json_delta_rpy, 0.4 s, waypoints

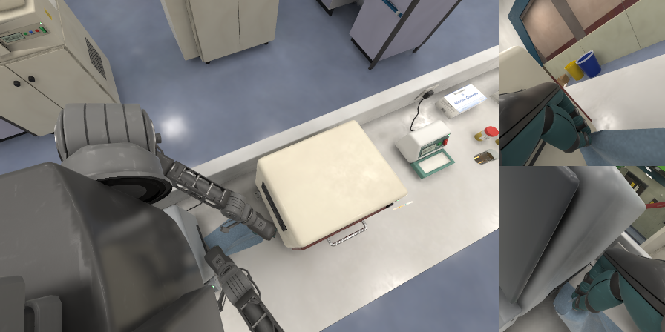R 49 56 140, -1 4 -100, -46 88 4, 0, tips 15 40 126, 22 50 125, 4 47 126, -12 47 122. L 256 75 142, 15 -18 -97, -64 73 -23, 0, tips 15 -37 125, 20 -50 125, 4 -47 126, -12 -47 122. Base. Camera 178 53 1024, 12 34 -93, 95 -32 0

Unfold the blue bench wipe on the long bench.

{"right": {"position": {"x": 5.9, "y": -68.1, "z": -53.2}, "rotation": {"roll": -1.6, "pitch": -0.9, "yaw": 0.7}, "thumb": {"thumb_x": 1.7, "thumb_y": 22.0, "thumb_z": -8.9}, "index": {"index_x": -1.9, "index_y": -9.9, "index_z": -4.3}, "middle": {"middle_x": 0.8, "middle_y": -5.5, "middle_z": -3.3}, "ring": {"ring_x": 0.0, "ring_y": 0.8, "ring_z": 0.0}}, "left": {"position": {"x": 7.6, "y": -68.6, "z": -50.6}, "rotation": {"roll": -3.2, "pitch": -2.9, "yaw": -0.4}, "thumb": {"thumb_x": 2.3, "thumb_y": -19.7, "thumb_z": -7.4}, "index": {"index_x": 0.3, "index_y": 11.9, "index_z": -4.5}, "middle": {"middle_x": 0.7, "middle_y": 5.7, "middle_z": -3.5}, "ring": {"ring_x": 0.0, "ring_y": -0.3, "ring_z": 0.0}}, "base": {"forward": 0.0, "left": 0.1, "turn_left": 0.0}}
